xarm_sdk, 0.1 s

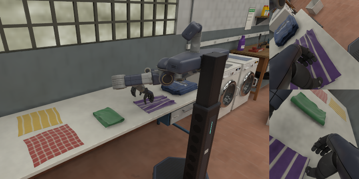R 525 82 888, 0 2 -100, 10 99 2, 44, tips 15 17 124, 21 76 126, 4 77 125, -12 77 122, -27 79 109. L 350 102 890, 0 -3 -100, 10 99 -3, 44, tips 15 -17 124, 21 -76 125, 4 -76 125, -12 -77 122, -28 -78 109. Base. Camera -674 1062 1611, 72 -57 -40, -62 -79 0
right.set_servo_cartesian([525.2, 81.8, 888.0, 178.7, 0.0, 174.0])
right.set_gripper_position(391)
right.move_thumb(14.9, 17.3, 124.4)
right.move_index(20.9, 76.4, 125.5)
right.move_middle(4.0, 76.5, 125.4)
right.move_ring(-12.2, 77.5, 121.8)
right.move_little(-27.5, 78.9, 109.1)
left.set_servo_cartesian([350.1, 102.3, 889.5, -178.5, 0.0, 174.5])
left.set_gripper_position(390)
left.move_thumb(14.8, -17.1, 124.3)
left.move_index(20.7, -76.1, 125.3)
left.move_middle(3.8, -76.2, 125.4)
left.move_ring(-12.5, -76.7, 121.8)
left.move_little(-27.7, -78.4, 109.5)
base.move(0.0, 0.0, 0.0)

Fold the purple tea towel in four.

right.set_servo_cartesian([520.8, 77.4, 864.3, 178.6, 0.1, 174.0])
right.set_gripper_position(394)
right.move_thumb(15.0, 16.9, 124.4)
right.move_index(21.0, 75.7, 125.5)
right.move_middle(4.0, 76.4, 125.4)
right.move_ring(-12.2, 77.8, 121.7)
right.move_little(-27.4, 79.4, 109.1)
left.set_servo_cartesian([348.1, 96.6, 865.0, -178.4, -0.1, 174.0])
left.set_gripper_position(392)
left.move_thumb(14.9, -16.7, 124.3)
left.move_middle(3.8, -76.3, 125.3)
left.move_ring(-12.5, -76.9, 121.8)
left.move_little(-27.7, -78.6, 109.5)
